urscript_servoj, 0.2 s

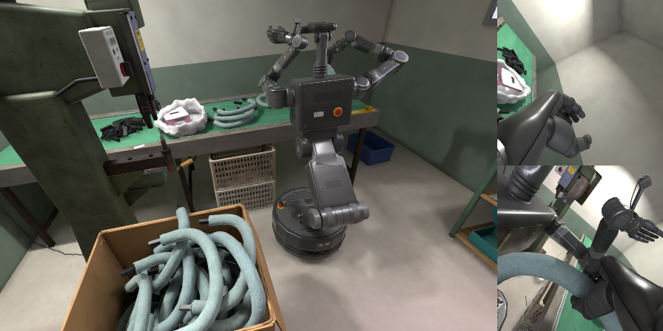R joints 129 66 -86 117 152 -66 -39, 319 -131 1122, -3 34 -94, -9 93 34, 12, tips 16 33 123, 21 60 124, 4 60 124, -12 63 121, -29 64 109. L joints 92 -2 -38 114 -45 -115 115, 483 118 1348, 97 -6 25, -7 -100 0, 31, tips 15 -24 124, 21 -70 126, 4 -70 126, -12 -70 122, -27 -72 109. Torso joints 197. Base. Camera -1124 541 1494, 82 -10 -57, -17 -98 -7
servoj([2.2479, 1.1518, -1.4969, 2.0423, 2.6505, -1.1514, -0.6810]) # right
rq_move(223) # right
set_thumb([0.016, 0.033, 0.123]) # right
set_index([0.021, 0.060, 0.124]) # right
set_middle([0.004, 0.060, 0.124]) # right
set_ring([-0.012, 0.063, 0.121]) # right
set_little([-0.029, 0.064, 0.109]) # right
servoj([1.6023, -0.0406, -0.6574, 1.9937, -0.7809, -2.0119, 2.0122]) # left
rq_move(172) # left
set_thumb([0.015, -0.024, 0.124]) # left
set_index([0.021, -0.070, 0.126]) # left
set_middle([0.004, -0.070, 0.126]) # left
set_ring([-0.012, -0.070, 0.122]) # left
set_little([-0.027, -0.072, 0.109]) # left
set_torso([0.197])
set_base([0.000, 0.000, 0.0000])

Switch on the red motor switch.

servoj([2.2498, 1.1477, -1.4972, 2.0399, 2.6489, -1.1524, -0.6775]) # right
rq_move(255) # right
set_thumb([0.015, 0.041, 0.121]) # right
set_index([0.020, 0.055, 0.123]) # right
set_middle([0.004, 0.061, 0.124]) # right
set_ring([-0.012, 0.062, 0.121]) # right
set_little([-0.028, 0.063, 0.109]) # right
servoj([1.6006, -0.0387, -0.6558, 1.9948, -0.7796, -2.0107, 2.0125]) # left
set_little([-0.027, -0.073, 0.110]) # left
set_base([0.001, 0.002, 0.0116])
